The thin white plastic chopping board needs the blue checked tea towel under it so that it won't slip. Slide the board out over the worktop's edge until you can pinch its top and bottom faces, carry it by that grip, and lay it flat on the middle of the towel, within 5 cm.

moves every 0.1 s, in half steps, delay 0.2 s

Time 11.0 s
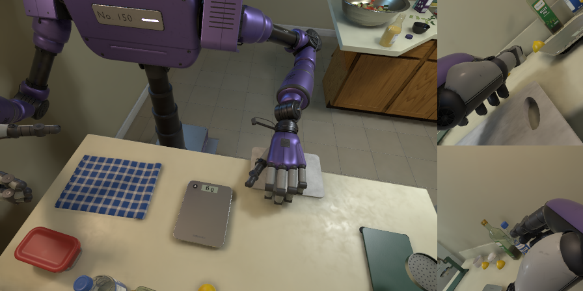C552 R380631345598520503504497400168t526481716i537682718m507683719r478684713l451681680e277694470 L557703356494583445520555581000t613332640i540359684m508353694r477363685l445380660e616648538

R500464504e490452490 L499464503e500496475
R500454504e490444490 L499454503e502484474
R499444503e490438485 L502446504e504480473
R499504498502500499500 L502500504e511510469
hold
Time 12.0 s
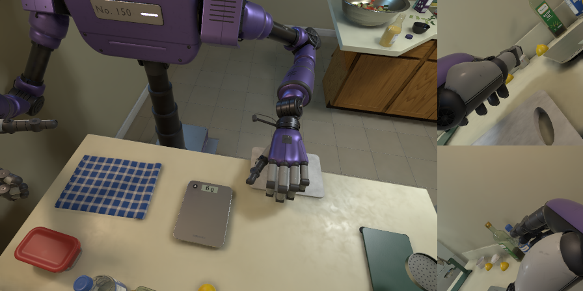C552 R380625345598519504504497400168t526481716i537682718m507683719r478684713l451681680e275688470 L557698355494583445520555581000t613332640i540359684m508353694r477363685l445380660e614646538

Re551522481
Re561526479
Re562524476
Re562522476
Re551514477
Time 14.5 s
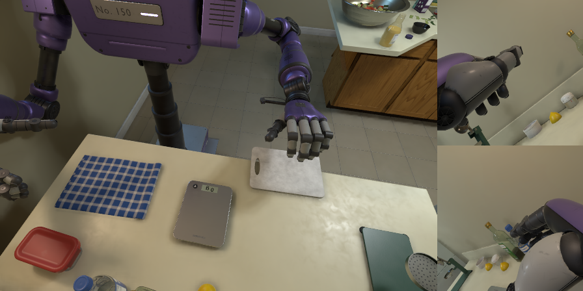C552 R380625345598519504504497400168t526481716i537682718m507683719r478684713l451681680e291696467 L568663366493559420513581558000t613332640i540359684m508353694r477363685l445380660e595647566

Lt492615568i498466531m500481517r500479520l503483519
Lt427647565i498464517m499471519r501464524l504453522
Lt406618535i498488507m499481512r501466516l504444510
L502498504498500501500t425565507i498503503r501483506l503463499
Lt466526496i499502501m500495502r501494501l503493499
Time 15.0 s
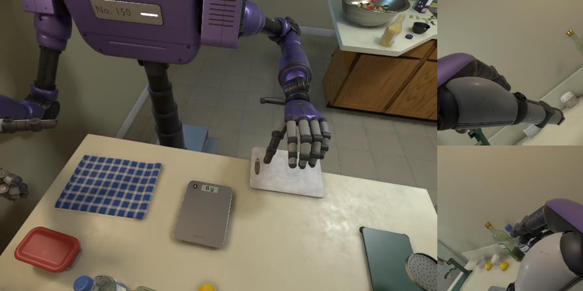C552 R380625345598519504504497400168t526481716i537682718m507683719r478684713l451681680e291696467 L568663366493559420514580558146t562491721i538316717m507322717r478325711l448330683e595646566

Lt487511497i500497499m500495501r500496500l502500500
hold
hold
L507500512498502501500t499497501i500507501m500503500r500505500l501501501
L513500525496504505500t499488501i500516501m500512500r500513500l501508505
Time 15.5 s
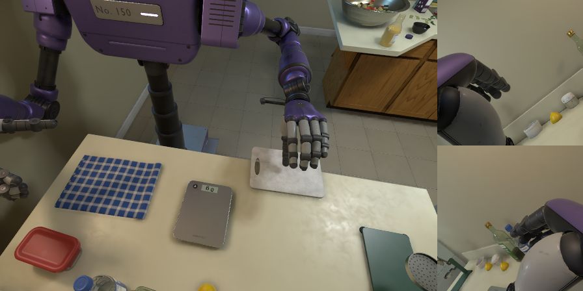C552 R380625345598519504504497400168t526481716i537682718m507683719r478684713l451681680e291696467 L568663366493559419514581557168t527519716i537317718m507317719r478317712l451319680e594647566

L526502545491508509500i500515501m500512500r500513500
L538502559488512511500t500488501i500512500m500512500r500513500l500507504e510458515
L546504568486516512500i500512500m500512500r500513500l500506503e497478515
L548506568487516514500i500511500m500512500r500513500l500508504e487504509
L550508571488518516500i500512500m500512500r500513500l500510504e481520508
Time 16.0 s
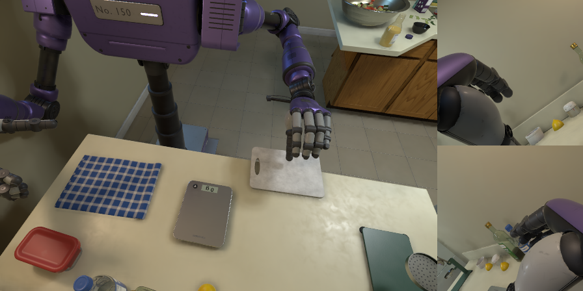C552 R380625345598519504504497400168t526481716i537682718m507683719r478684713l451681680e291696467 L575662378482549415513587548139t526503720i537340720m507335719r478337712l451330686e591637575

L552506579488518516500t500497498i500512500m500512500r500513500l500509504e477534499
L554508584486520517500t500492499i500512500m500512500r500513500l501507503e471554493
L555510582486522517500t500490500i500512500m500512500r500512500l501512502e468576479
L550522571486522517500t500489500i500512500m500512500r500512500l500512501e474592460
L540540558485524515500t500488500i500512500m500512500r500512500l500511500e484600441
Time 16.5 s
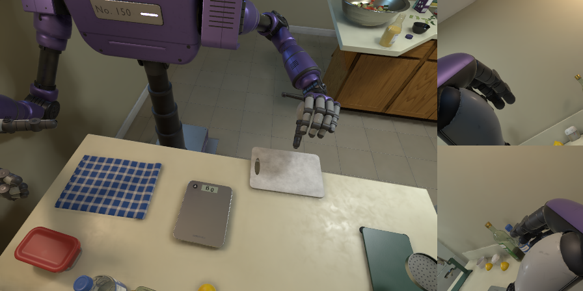C552 R380625346598519504504497400168t526481716i537682718m507683719r478684713l451681680e291696467 L587662399463532413508594532111t526495718i537359720m507355719r478358712l452346691e576650579

L529564541484526513500t500489500i500505500m500512500r500505500l500510499e503596421
L519582524483526511500t500489500i500504500m500505500r500505500l500510500
L512592509485528510500t500488500m500505500l500509500
L507592501486530508500t500488500l500505500
L507580496490530503500t500488500i500501500l500503500
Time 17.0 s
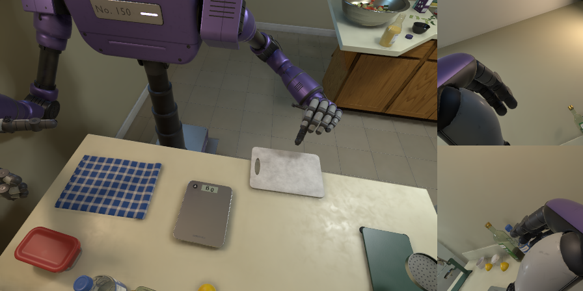C552 R380625345598519503504497400168t526481716i537682718m507683719r478684713l451681680e291696467 L592676410445513418503599514082t526478718i537370720m507369719r478369712l452363691e572670567

L505566493496528500500t500496500i500503500m500502500
L503548494499524498500t500498500i500501500m500501500e566500424
L502532495503516496500t500496500i500502500m500501500
L501516497504510495500t500497500i500499500m500499500
L500504500
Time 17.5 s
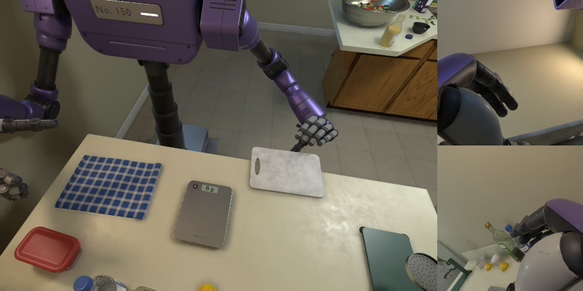C552 R380625345598519503504497400168t526481716i537682718m507683719r478684713l451681680e291696467 L593694411428499431498600501067t526466718i537373720m507373719r478371712l452367691e584682540

Li500498500
hold
hold
hold
hold
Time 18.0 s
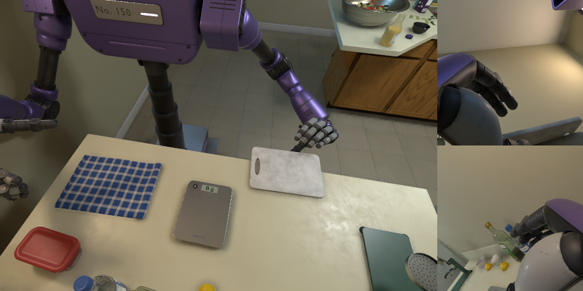C552 R380625345598519504504497400168t526481716i537682718m507683719r478684713l451681680e291696467 L593695411426502433500600503066t527464718i537372720m507372719r478371712l452367691e586680540

L501502502
hold
hold
hold
L497498495t500494500i500505500m500505500r500504500l500504500
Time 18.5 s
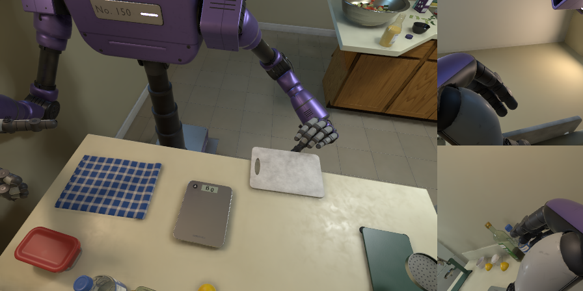C552 R380625345598519504504497400168t526481716i537682718m507683719r478684713l451681680e291696467 L593695410426502433500600503066t527464718i537372720m507372719r478371712l452367691e586680540

L492498486
L485498472t500495500i500505500m500505500r500504500l500504500
L479498461t500495500i500505500m500505500r500504500l500504500
L474496452i500505500m500505500r500504500l500505500
L474496448t499495500i500505500m500505500r500504500l500505500
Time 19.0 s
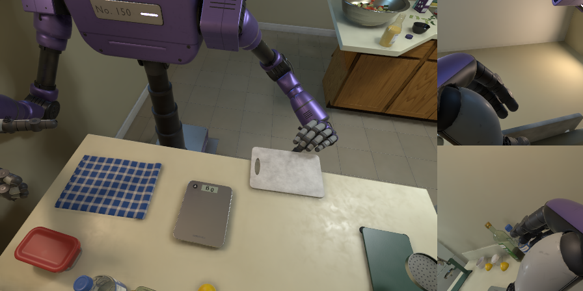C552 R380625345598519504504497400168t526481716i537682718m507683719r478684713l451681680e291696467 L590695405426502433500600503053t527458718i537378720m507378719r478376712l452372691e586682537

L472496452t499495500i500505500m500505500r500504500l500505500
L473498458t500495500i500505500m500505500r500504500l500505500
L475498470t500495500i500505500m500505500r500504500l500505500
L481498481t500495500i500506500m500505500r500504500l500505500
L487498489t500495500i500506500m500505500r500504500l500505500
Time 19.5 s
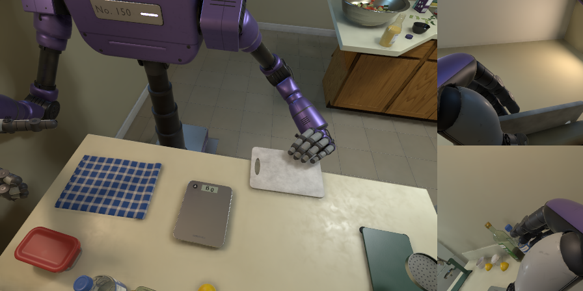C552 R380625345598519504504497400168t526481716i537682718m507683719r478684713l451681680e291696467 L582695392425502433500600503037t526450718i537387720m507387719r478383712l452381691e586685531

L493498495t500495500i500506500m500505500r500504500l500506500
L497500499500500500500t500495500i500506500m500505500r500504500l500506500
Lt500495500i500506500m500505500r500504500l500506500
Lt500495500i500506500m500505500r500504500l500506500
Lt500495500i500506500m500505500r500504500l500506500
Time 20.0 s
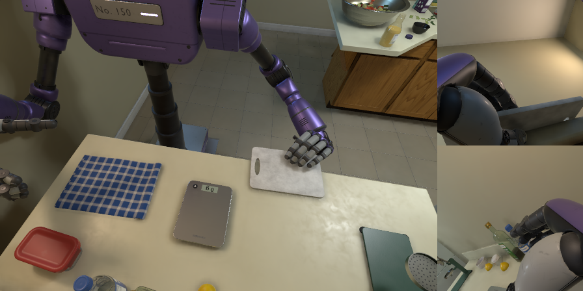C552 R380625345598519504504497400168t526481716i537682718m507683719r478684713l451681680e291696467 L580695390426502433500600503020t527442718i537396720m507395719r478389712l452390691e586686530

Lt500495500i500506500m500505500r500504500l500506500
Lt499495500i500506500m500505500r500504500l500506500
Lt499495500i500501500m500505500r500504500l500506500
Lt500495498i500504498m500501499r500507500l501506500
Lt501487496i499509497m500503498r500512500
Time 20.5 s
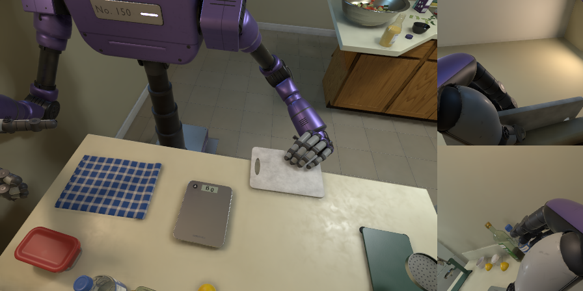C552 R380625345598519504504497400168t526481716i537682718m507683719r478684713l451681680e291696467 L580695390426502433500600503008t526436719i537402721m507401720r478396712l451400691e586686531

Lt502479492i499514495m500505497
Lt502476491i499515495m500506497r500503499l500502499
Lt502475491m500506497r501504498l500502499
L499496503
L499492503r501503499
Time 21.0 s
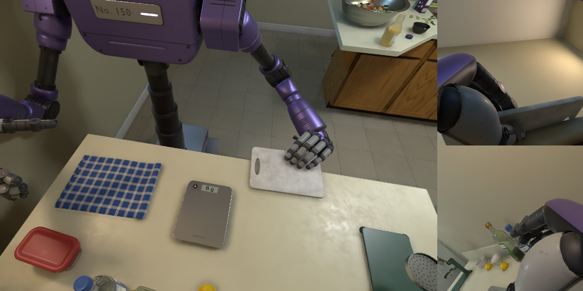C552 R380625345598519504504497400168t526481716i537682718m507683719r478684713l451681680e291696467 L580695390426502433501600503005t527435717i537404720m507402719r478403713l451403691e585686530

L501484502
L501474502500500500500
L500462500
L500452496496500502500e502502492
L500442491494500501500e502506483
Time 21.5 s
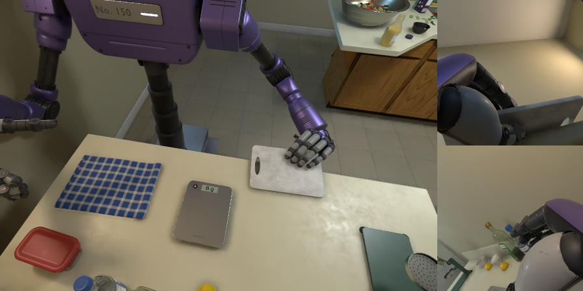C552 R380625345598519504504497400168t526481716i537682718m507683719r478684713l451681680e291696467 L580690390426503433501600504005t527435717i537403720m507404718r479404713l452405691e587684532

L497436486492500502500i499516494m500503499r500502499e505506479
L497436486490500503500
L498446488490498503500t500478493i498519493
L500460491
L500474496493500504500
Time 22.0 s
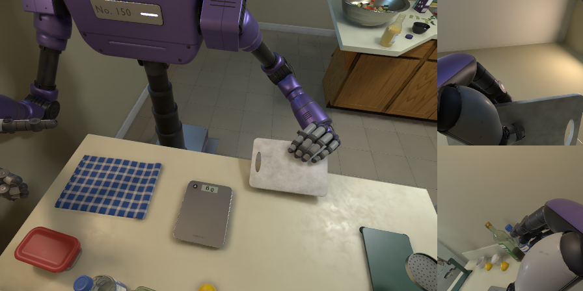C552 R380625345598519504504497400168t526481716i537682718m507683719r478684713l451681680e291696467 L579675386425501433501600499005t529433717i537401721m507403719r478405712l452404691e588683532

L500486500
hold
Lt498478493m501504498r500501500l501501500
L499496503496498502500
hold
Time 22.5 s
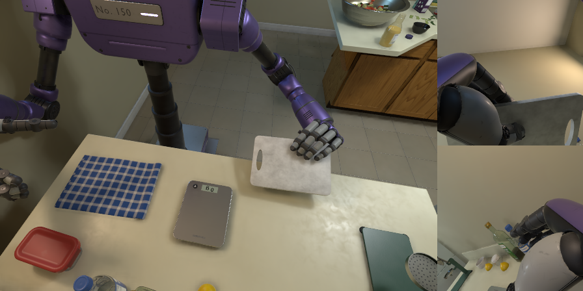C552 R380625345598519504504497400168t526481716i537682718m507683719r478684713l451681680e291696467 L579672385425498434500600497005t528433717i536401721m507403719r478406712l452405691e588683531

L499496503496500502500
L489492501
L477486499
L455476497501500502500
L435464494503500501500
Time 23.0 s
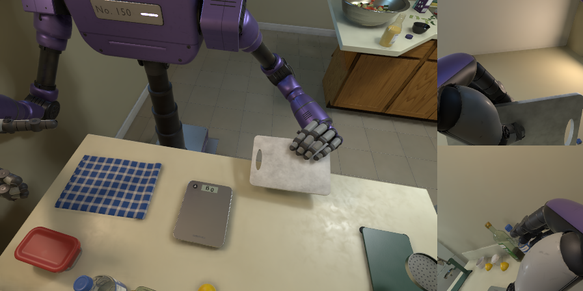C552 R380625345598519504504497400168t526481716i537682718m507683719r478684713l451681680e291696467 L577671384426498433500600497005t528433717i536401721m507403719r478406712l452405691e587684532

L417456493
L405452492500500500500t497479493i499520493
L399458493501500502500e478512510
L400464495501498502500e475516504
L398474496501498502500e470522500
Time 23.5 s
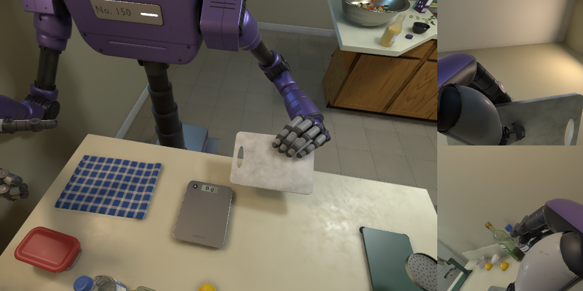C552 R380625345598519504504497400168t526481716i537682718m507683719r478684713l451681680e291696467 L558662381425501434501600501005t528433717i536401721m507403719r478406712l452405691e584683538

L394484498501500502500e469526494
L393488499499500503500e471530488
L393492499499500503500e471530484
L392494497501500502500e472530481
L392492497e474528477
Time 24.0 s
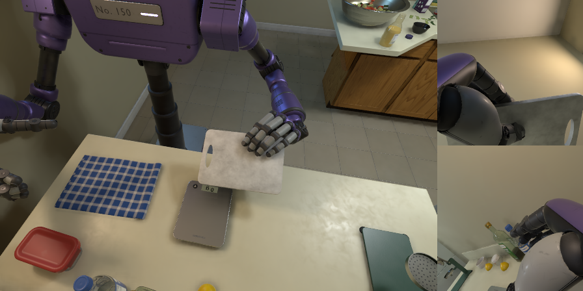C552 R380625345598519504504497400168t526481716i537682718m507683719r478684713l451681680e291696467 L527658378426505433501600506005t528434717i537401721m507403719r478406712l452405691e576685544

L393492499500502500500e477530474
L393492499502502499500t496479493i499520492m500503499r500502499e478530471
L393492499502502499500e480532467
L391492500502500499500e481532465
L391494500503500501500e481532460
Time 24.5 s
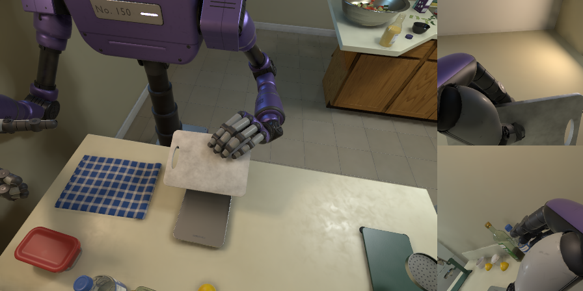C552 R380625345598519504504497400168t526481716i537682718m507683719r478684713l451681680e291696467 L497657376426508434502599510005t528434717i537401721m507403719r478406712l452405691e569690543

L393492499e478534455
L393492499500502500500e477536449
L393492499502502499500e479538443
L393492499504502498500e478538442
L394492500502504499500e475540436
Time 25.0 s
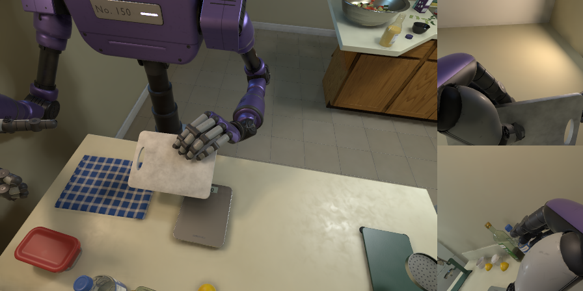C552 R380625345598519504504497400168t526481716i537682718m507683719r478684713l451681680e291696467 L468656373426511433502599514005t528434717i537401721m507403719r478406712l452405691e562697537

L394492500502504499500e473540433
L394496500503502501500t495479493e471538429
L397498499503502501500e471536429
L402504498504504500500e470534427
L406510498506504499500e472532427
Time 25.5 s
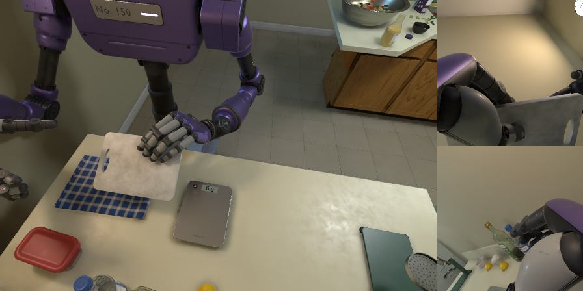C552 R380625345598519503504497400168t526481716i537682718m507683719r478684713l451681680e291696467 L440657371427515434502598520005t528434718i537402721m507403719r478406712l452405691e553705527

L410518498508504498500e475530427
L415522498508504498500e472528431
L421522497509504500500e469526435
L436526498507504501500e472520444
L454532502506504499500e481514456
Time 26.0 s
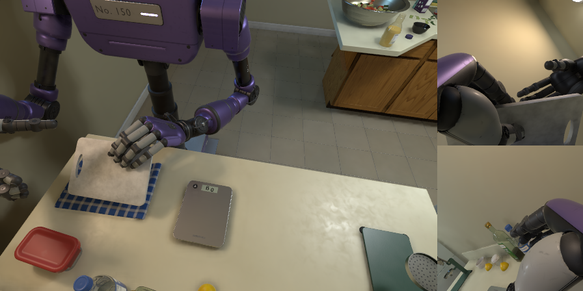C552 R380625345598519504504497400168t526481716i537682718m507683719r478684713l451681680e291696467 L418662369427522436504596528005t527434718i537402721m507404719r478406712l452405691e546710518

L473534505511502499500e501508463
L490534507515502499500
L497530511517502498500e543498450
L500522509517502498500e550498441
L502514508517500498500e553496433
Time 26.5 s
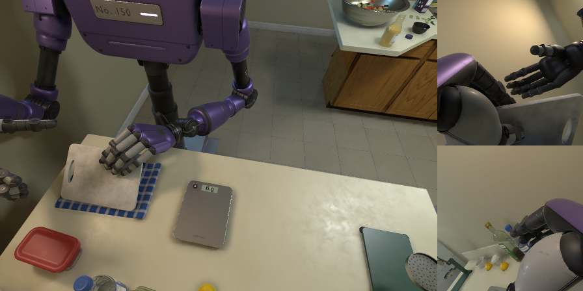C552 R380625345598519504504497400168t526481716i537682718m507683719r478684713l451681680e291696467 L409672369426531440506591540005t527435718i537403720m507404719r478406712l452405691e544711513

L506510506512500498500e543498441
Li499514495m500501500e522500456
Le505502468
L499500503e497504472
L499500503503500501500e497506472
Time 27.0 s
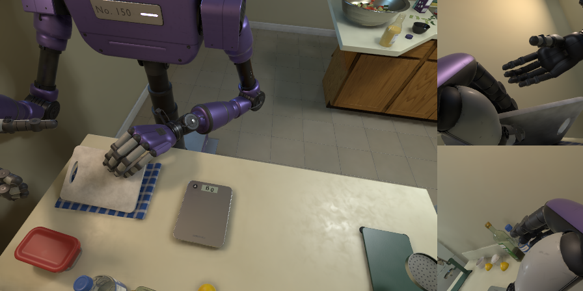C552 R380625345598519504504497400168t526481716i537682718m507683719r478684713l451681680e291696467 L409675370427537443507587548006t525437718i537406719m507404719r478404712l452404691e552710507

Le496506475
hold
hold
hold
hold
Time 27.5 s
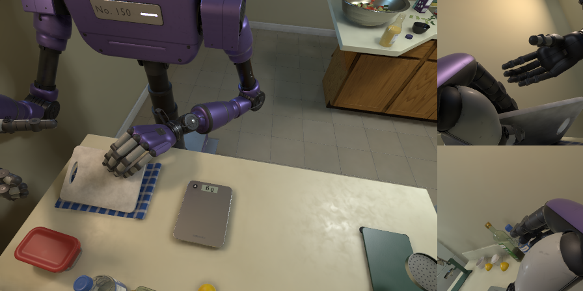C552 R380625345598519504504497400168t526481716i537682718m507683719r478684713l451681680e291696467 L409676370427538443508587549006t525437718i537406719m507403719r478404712l452404691e552710507

Lt499475491l500501500
L499496503
hold
hold
Lt500475492l500502499
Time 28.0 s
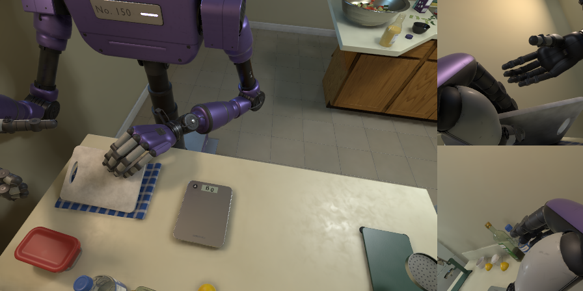C552 R380625345598519504504497400168t526481716i537682718m507683719r478684713l451681680e291696467 L409675370427538443508587549006t525437718i537406719m507403719r478404712l452404691e552710507

hold
L501498502504500500500t500487497i500506498m500501500r501502499l500501500e505502463
L504498498509500500500t499500500i500500501m500499500r500500501l500500501
L502500495518500499500t500501500i500498500m500498500r500498500l500498500
L502504495524500498500t500501499i500496500m500497500r500497500l500497500
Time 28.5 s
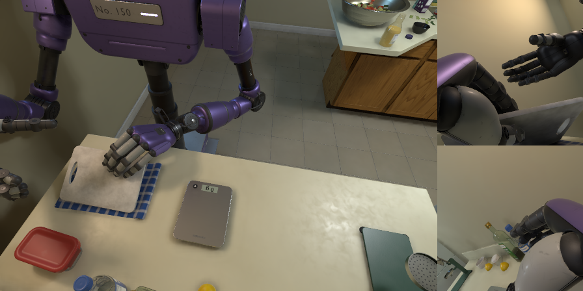C552 R380625345598519504504497400168t526481716i537682718m507683719r478684713l451681680e291696467 L409675370427540444508585551008t525439719i537406720m507403719r478404713l452404692e554710505

L500504496528502497500t501500499i500495500m500496500r500496499l500497500
L499508498529502496500t502502498i500490500m500492500r500495499l500490500
L501508506525502496500t503509498i500485500m500485500r500483501l501484500
L502510517519502497500t503518498i500476501m500480500r500474501l500475499
L504506525514500497500t503520498i500483500m500484500r501480499l500477499
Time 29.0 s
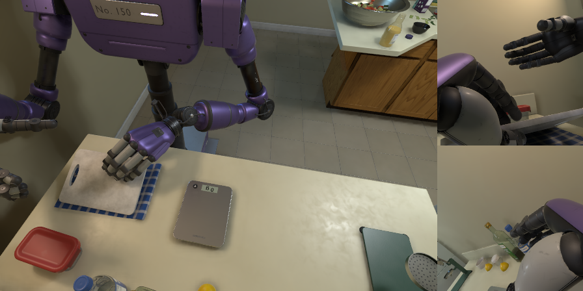C552 R380625345598519503504497400168t526481716i537682718m507683719r478684713l451681680e291696467 L409679369428554456510570571029t524449718i537395719m507393719r478393713l452392692e563708486

L505506527512500496500t502516498i500488499m500489500r500489499
L503506526512502496500i500496499r500498500l499496500e511494462
L502508524512502498500t502500500m500498500r500501501e510494459
L504504525510500497500t502496500
L504504529t501494501r500501500
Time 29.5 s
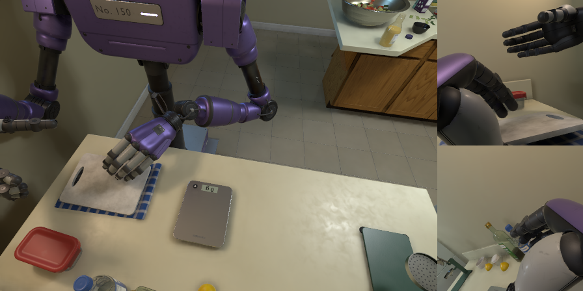C552 R380625345598519504504497400168t526481716i537682718m507683719r478684713l451681680e291696467 L410681375429560462511562578071t526473716i537376719m507375719r478373713l452370691e565707485

L504504532502502499500t499492501
L503506530
L503500526496502500500t499495501
L502486521489500501500
L504470520481500503500
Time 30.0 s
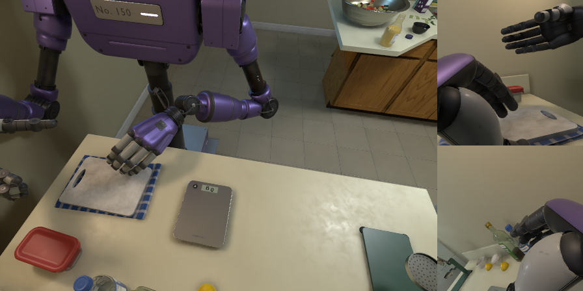C552 R380625345598519504504497400168t526481716i537682718m507683719r478684713l451681680e291696467 L411683383430561464512560579061t527462717i537375719m507375719r478374713l452370691e567706491

L508456523472500503500
L512446523468500504500
L517442518467500506500
L517444516465502507500
L517446516465500507500
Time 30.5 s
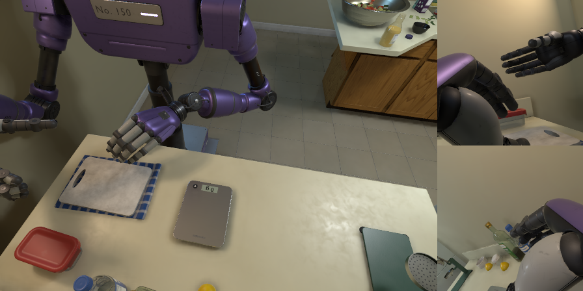C552 R380625345598519504504497400168t526481716i537682718m507683719r478684713l451681680e291696467 L414670386428548450510578562060t527461718i537375719m507375719r478374713l452370691e567705507

L515452515470500507500
L511464512478500505500
L507478505487498505500
L504490503495498503500
L499498503
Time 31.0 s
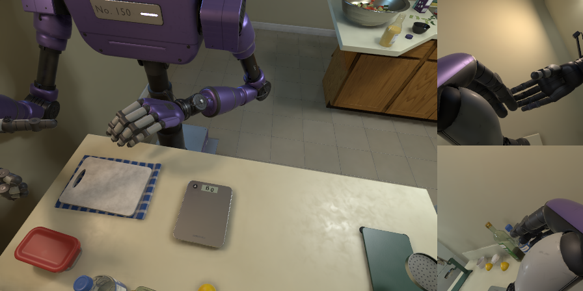C552 R380625345598519504504497400168t526481716i537682718m507683719r478684713l451681680e291696467 L417658388426532440507591540060t527461718i537375719m507375719r478374713l452370691e559704524

hold
hold
hold
hold
hold
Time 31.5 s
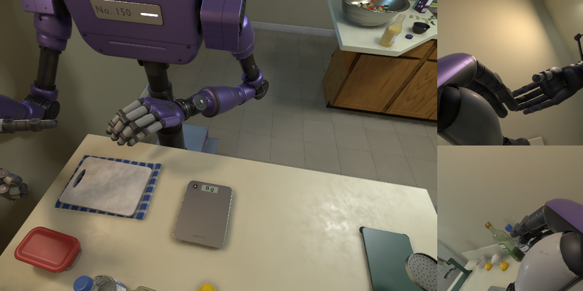C552 R380625345598519504504497400168t526481716i537682718m507683719r478684713l451681680e291696467 L417657388426531440506591540060t527461718i537375719m507375719r478374713l452371691e558704524

hold
hold
hold
hold
hold
